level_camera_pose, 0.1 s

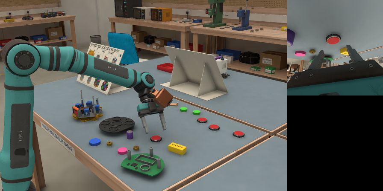R 30 617 1254, 21 78 -59, 95 0 33, 72. Base. Camera 670, -1 34 94, 100 4 0
R508654564521578441595500533072 B500500500

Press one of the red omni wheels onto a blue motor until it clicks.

R508658563526565429594499534072
